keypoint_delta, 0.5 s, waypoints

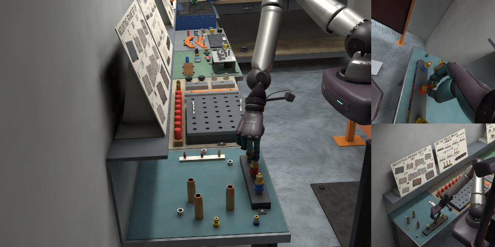R 180 644 1050, 0 100 0, -35 0 -93, 10, tips 15 32 124, 24 56 125, 6 58 126, -10 40 60, -21 39 55. Base. Camera 753, -3 45 89, 100 6 0

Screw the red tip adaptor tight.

R501500501509500473490500527t502518494i498493497m500490496r500501496l500501497 B500500500
